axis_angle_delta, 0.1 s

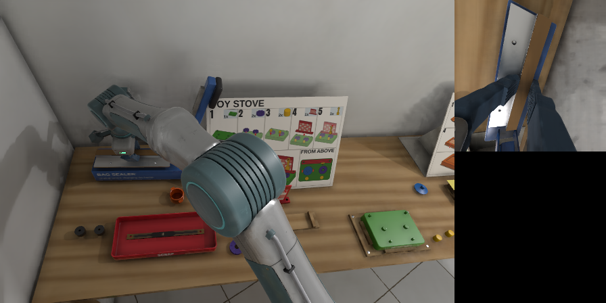R 761 3 92, 26 -17 -95, 77 -56 31, 21. Base. Camera 219 172 752, 43 -46 -78, -65 -76 9

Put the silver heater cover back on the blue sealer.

position: 0.0 0.0 -0.8; gripper: 1.5
base: 0.0 0.0 0.0
